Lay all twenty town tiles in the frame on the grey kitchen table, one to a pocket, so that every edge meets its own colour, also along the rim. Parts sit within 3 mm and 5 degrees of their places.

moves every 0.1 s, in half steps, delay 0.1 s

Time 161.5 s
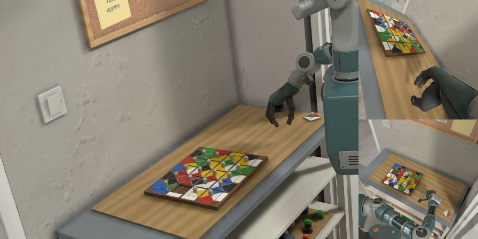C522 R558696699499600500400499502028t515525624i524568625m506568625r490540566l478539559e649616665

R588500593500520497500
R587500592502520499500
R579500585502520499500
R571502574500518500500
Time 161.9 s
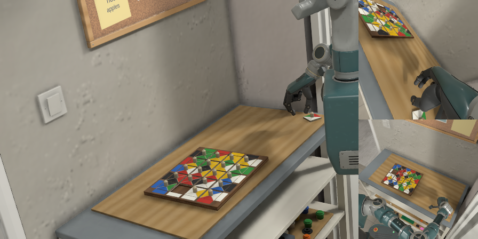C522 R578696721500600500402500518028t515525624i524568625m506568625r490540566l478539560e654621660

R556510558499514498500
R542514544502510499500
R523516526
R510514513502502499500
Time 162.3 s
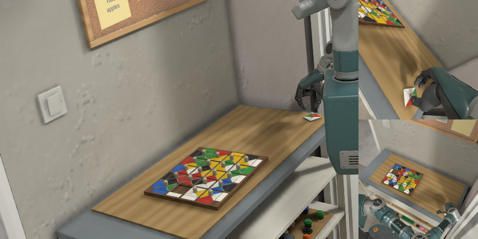C522 R587698731499600500403500525028t515525624i524568625m506568625r490540566l478539560e654625661

R502510503
hold
hold
hold
hold
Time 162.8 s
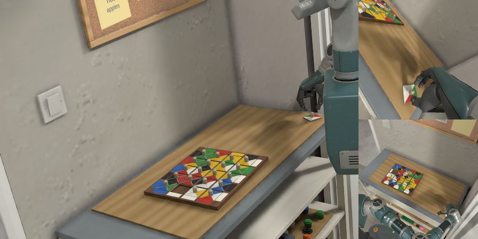C522 R588700732500600500403500526028t515525624i524568625m506568625r490540566l478539560e654626661

hold
hold
R496500498
hold
R496498498
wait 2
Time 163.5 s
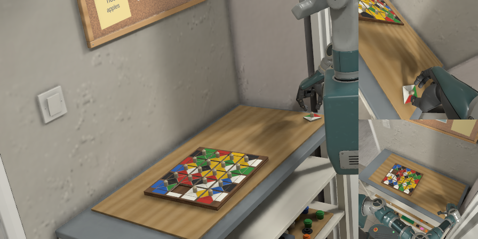C522 R588700732500600500403500526028t515525624i524568625m506568625r490540566l478539560e654626662

R499512498t500503500i500497500m500497500
R497524500t500505500i500495500m500495500
R497526500m500495500
R499522498t500504500i500495500m500495500
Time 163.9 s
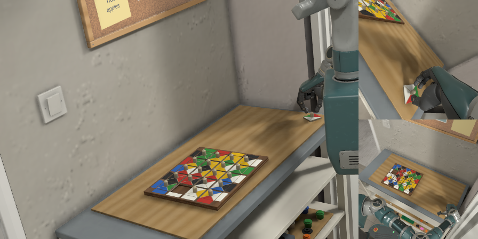C522 R588704732500600500403500525020t515529624i524564625m506564625r490540566l478539560e653628662

R500514497t500504500i500495500m500495500
Rt500504500i500495500m500495500
R499500498t499504500i500495500m500495500
Rt499504500i500495500m500495500
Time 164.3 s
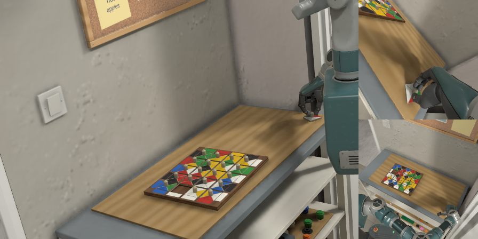C522 R588706732500600500403500525010t515534624i524558625m506558626r490540566l478539560e653628663

Rt500504500i500495500m500495500
Rt500501500i500497500m500499500
R498496497t501505498i499498499m500498498l500501499
R496480495t501508497i499497498m500497497r500500497l501500497
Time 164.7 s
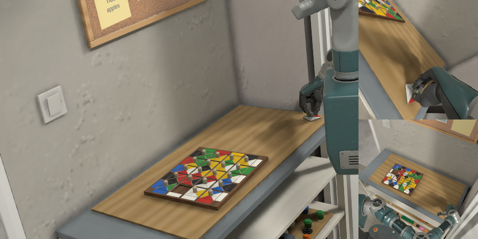C522 R588706732500600500403500526007t515534625i524555626m506556626r490540566l478539560e653628663

R492462493
R478450482500498500500t500506499i499497499m500497499r500500497l501501497e497472500
R460448468500496500500r500500497l500501498
R438456450500492500500l500501498
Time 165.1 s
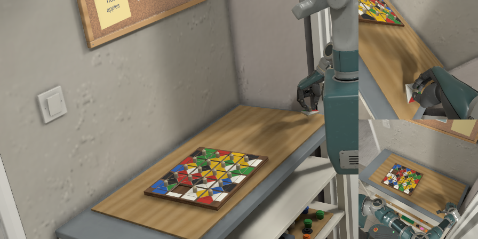C522 R584697729500600500403500524006t515535624i524556626m506556625r490540562l479540556e654622661

R421468435500490500500i499496499m500496499r500501498
R407484423500488500500
R398494415500486500500
R394498410500486500500
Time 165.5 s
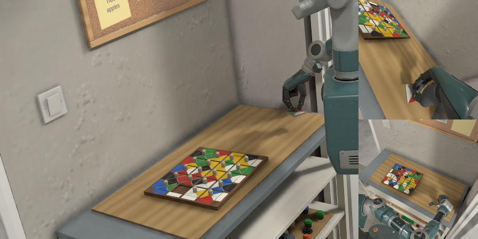C522 R566693714500600500401500516006t515535625i524556626m506556626r490541560l479540555e651616663

R393500411500486500500
R393500411498486501500
R394500410498486501500t501507498r500501499l500501499
R394498410500486500500
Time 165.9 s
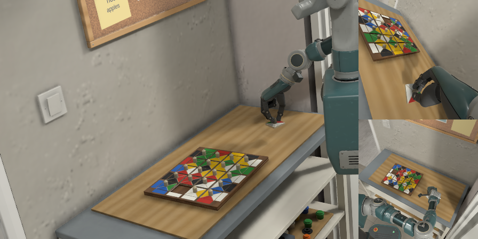C522 R547693697500600500400500507006t515535625i524556626m506556626r490541560l479540554e644612669

R394498410500484500500
R394500410498484501500e431542554
R396500409498486501500e428562554
R396500409500486500500e415576554
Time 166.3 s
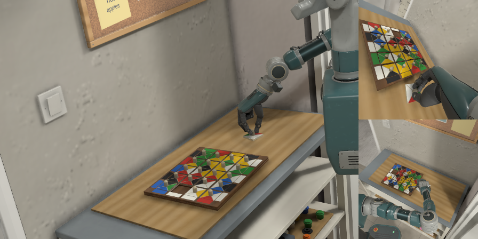C522 R523693677500600500400500495005t515535625i524556626m506556626r490542559l478541554e626619682

R396500409500486500500e403586548
R397500411500486500500
R397500411500486500500
R397498411500486500500
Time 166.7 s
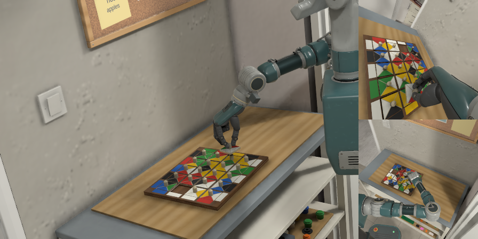C522 R501693659501600500401501486005t515535625i524556626m506556626r490542559l478541554e603638690

R397500411501486502500e368580500
R398500409500486503500
R398500409500486503500
R407502418500486500500t500507498r500500499
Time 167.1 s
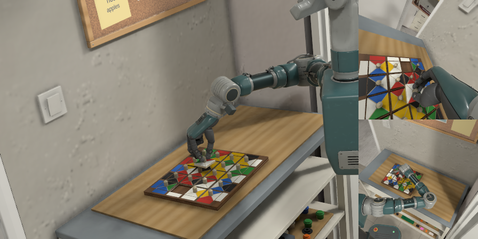C522 R480693640500600500403500476005t515535625i524556626m506556626r490542559l478541554e575654688

R418504427500488500500t500508497m500496498l500500499
R436514441501490502500r500500498
R454524455501494502500
R473528473501496502500t500508498
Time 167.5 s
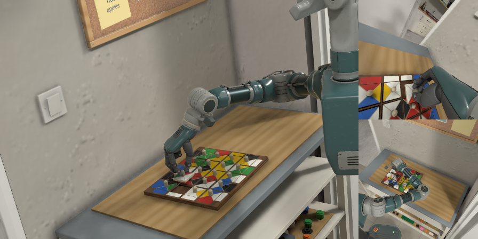C522 R466696628501600500405501469005t515535624i524556626m506556626r490542558l478541553e557660681

R487526487
R496518495
hold
hold
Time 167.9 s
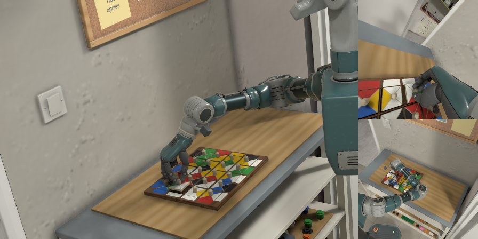C522 R464700626500600500405500468005t515535624i524556626m506556626r490542558l478541553e556662679

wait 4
R505500496
hold
R503498498
hold
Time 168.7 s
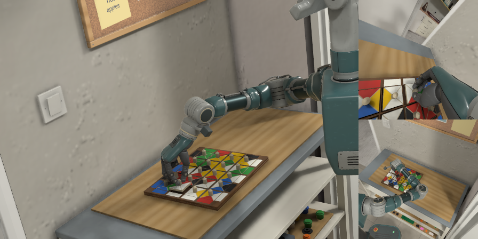C522 R464700626500600500405500468005t515535624i524556626m506556626r490542558l478541553e556662679

hold
R502506496
R502512496500498500500
R502516496
R500514497
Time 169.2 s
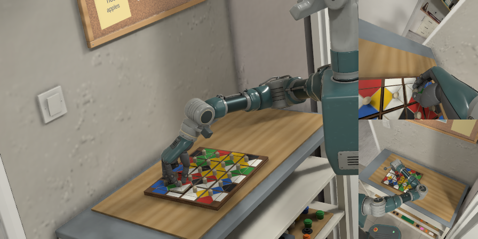C522 R464702626500600500405500468005t515535624i524556626m506556626r490542558l478541553e556663679

R500510497
R502506499
hold
hold
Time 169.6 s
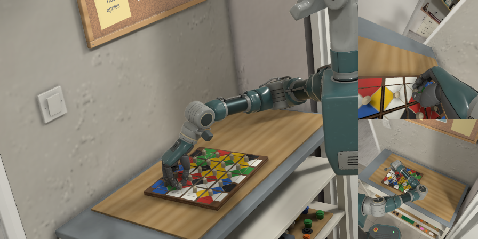C522 R464704626500600500405500467006t515535625i524556626m506556626r490542558l478541553e557664679

hold
R500502497t500504499i500498499m500498499
Rt499500500i500499500m500499500
Rt500499500i500501500m500501500
R503498498t500499500i500502500m500502500
R502480496t500498500i500503500m500503500
R500456490t500497500i500503500m500503500
R492434471t500492500i499509500m500509500r500500502l500499502e472474497
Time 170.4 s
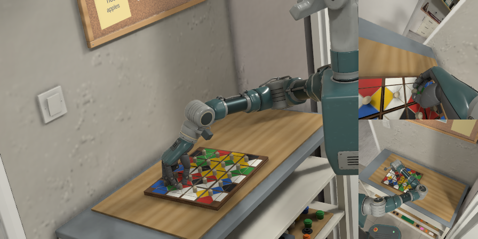C522 R464702626500600500405500468010t515533625i524558626m506558626r490542558l478541553e557663679

R486424447i499510500m500510500l500499504
R477420416500498500500r500499506
R471422398l500500503
R472434405500498500500r500499505
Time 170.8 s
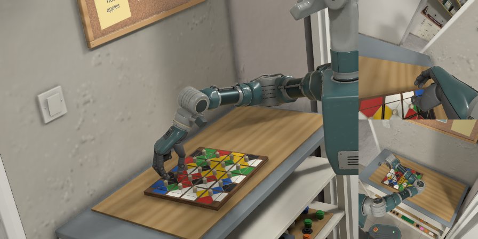C522 R461686613500600500406500467028t514525625i523568626m506568626r490541562l478540556e547659676

R482452428500498500500l500500502
R491472456
R497486477r500500501l501499502
R498494491
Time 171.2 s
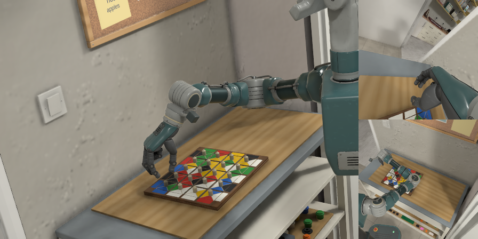C522 R457677600500600500406500466029t514525625i523569626m506569626r490541565l478540559e534655667

hold
hold
hold
hold
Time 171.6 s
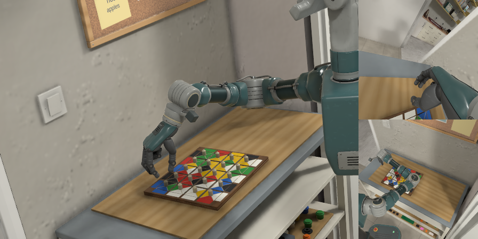C522 R457677600500600500406500466029t514525625i523569626m506569626r490540566l479539559e534655667

hold
hold
hold
hold
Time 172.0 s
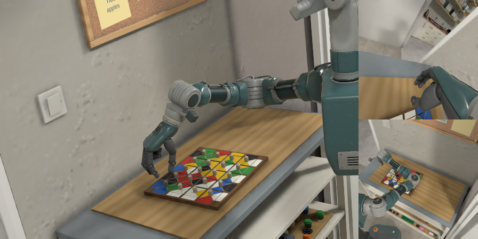C522 R457677600500600500406500466029t514525625i523569626m506569626r490540566l479539559e534655667

done
